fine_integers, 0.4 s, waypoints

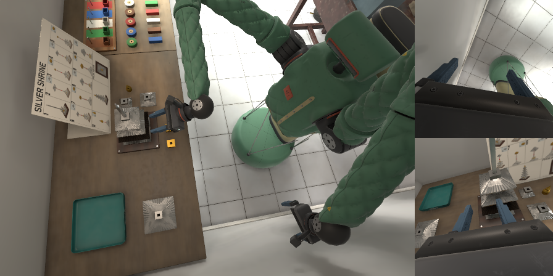R 807 -81 184, 86 -20 -47, -22 -98 0, 54. L 440 455 131, 0 0 -100, 0 -100 0, 110. Base. Camera 772 230 880, -19 -25 -95, -92 38 9
80681,-8119,18432,25791,-2888,15574,5367,43975,45516,13065,-31400,15,27,11000,0,0,0

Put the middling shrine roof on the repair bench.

86349,-13048,22753,25796,-2885,15571,5367,43967,45515,13049,-31401,15,29,11000,-6,-4,0
